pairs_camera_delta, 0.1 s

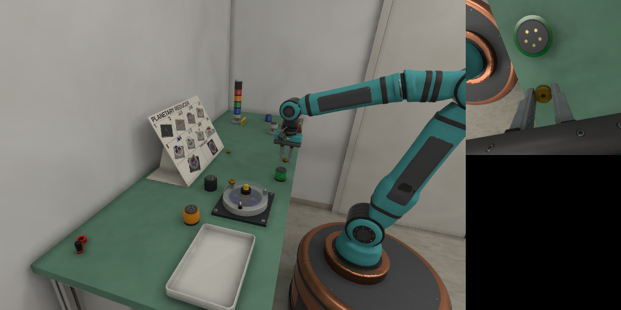R 230 18 1105, -4 91 42, -95 -17 28, 24. Camera 537, 4 -90 -42

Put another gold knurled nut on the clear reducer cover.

position x=-17 y=-15 z=-38 rotation rx=+0.3 ry=-9.5 rz=-4.5 grip=-24
